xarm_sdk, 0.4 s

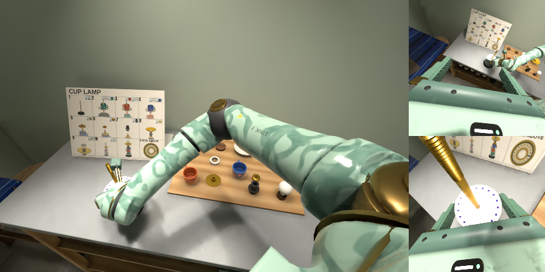R 562 -55 97, 75 -3 -66, -4 -100 -1, 98. L 385 278 469, 70 -48 -53, -56 -83 0, 110. Base. Head -39 40. Camera 134 -54 598, 59 -48 -64, -63 -78 0
right.set_servo_cartesian([562.3, -55.5, 96.6, -179.4, -48.9, -3.0])
right.set_gripper_position(754)
left.set_servo_cartesian([385.3, 278.1, 469.3, 179.5, -58.0, -33.5])
left.set_gripper_position(850)
base.move(0.0, 0.0, 0.0)
head.move(-39.0, 40.0)

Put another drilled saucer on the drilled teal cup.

right.set_servo_cartesian([562.7, -55.4, 87.4, -179.2, -48.8, -3.1])
right.set_gripper_position(677)
left.set_servo_cartesian([385.4, 278.1, 468.9, 179.4, -58.0, -33.5])
base.move(0.1, 0.1, 0.0)
